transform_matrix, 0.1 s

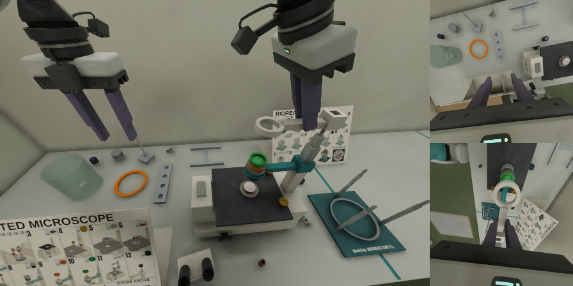R 419 -180 1196, 5 -42 -91, 99 12 0, 19. L 414 247 1149, 0 1 -100, 7 -100 -1, 55. Base. Head 2 42. Camera 154 3 1364, 74 3 -67, 4 -100 0
right matrix: -0.113 0.992 0.050 0.419 0.899 0.124 -0.419 -0.180 -0.422 -0.002 -0.906 1.196; gripper: 0.019
left matrix: 0.998 0.069 0.001 0.414 0.069 -0.998 0.009 0.247 0.002 -0.008 -1.000 1.149; gripper: 0.055
base: 0.000 0.000 0.000
head: 0.038 0.735

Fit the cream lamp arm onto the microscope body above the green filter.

right matrix: -0.113 0.992 0.050 0.419 0.899 0.123 -0.420 -0.180 -0.423 -0.002 -0.906 1.191; gripper: 0.000
left matrix: 0.998 0.068 0.001 0.414 0.068 -0.998 0.009 0.247 0.002 -0.008 -1.000 1.149
